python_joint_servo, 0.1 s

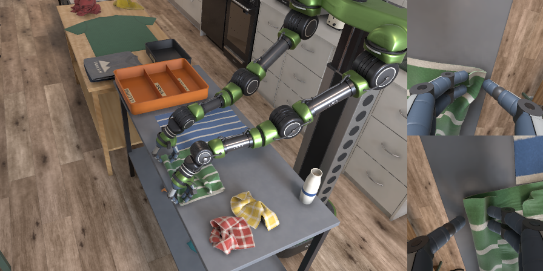R joints -13 51 36 -18 -46 -154, 808 -80 19, 7 0 -100, -99 10 -7, 31, tips 0 -23 144, 12 25 146, -12 25 146. L joints -7 55 28 -13 -41 -160, 828 154 18, 7 0 -100, 99 11 7, 22, tips 0 20 145, 12 -19 146, -12 -19 146. Torso joints 598. Base. Camera 1150 924 1083, -35 -67 -65, -90 42 5
right.servo_j([-0.228, 0.897, 0.621, -0.310, -0.800, -2.683])
right.gripper.move(0.031)
right.move_thumb(0.000, -0.023, 0.144)
right.move_index(0.012, 0.025, 0.146)
right.move_middle(-0.012, 0.025, 0.146)
left.servo_j([-0.114, 0.962, 0.492, -0.232, -0.712, -2.796])
left.gripper.move(0.022)
left.move_thumb(0.000, 0.020, 0.145)
left.move_index(0.012, -0.019, 0.146)
left.move_middle(-0.012, -0.019, 0.146)
torso.move(0.598)
base.move(0.000, 0.000, 0.000)

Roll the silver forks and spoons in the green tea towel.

right.servo_j([-0.227, 0.923, 0.569, -0.318, -0.775, -2.671])
right.gripper.move(0.024)
right.move_thumb(0.000, -0.016, 0.143)
right.move_index(0.012, 0.020, 0.145)
right.move_middle(-0.012, 0.019, 0.145)
left.servo_j([-0.114, 0.963, 0.482, -0.233, -0.704, -2.794])
left.gripper.move(0.024)
left.move_index(0.012, -0.022, 0.147)
left.move_middle(-0.012, -0.020, 0.147)
